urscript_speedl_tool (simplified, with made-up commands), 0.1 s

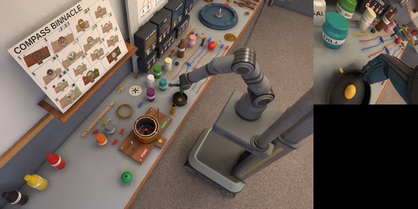R 168 1043 748, -5 98 -18, 26 19 95, 0, tips 13 34 104, 18 45 105, 5 44 105. Base. Camera 1069, 1 85 53, 100 -1 0

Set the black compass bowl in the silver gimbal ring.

speedl(in_tool([0.001, -0.017, -0.088, 0.00, 0.00, 0.00]), a=5)
rq_move(254)
set_thumb([0.000, 0.000, 0.000])
set_index([0.000, 0.000, 0.000])
set_middle([0.000, 0.000, 0.000])
set_base([0.000, 0.000, 0.00])
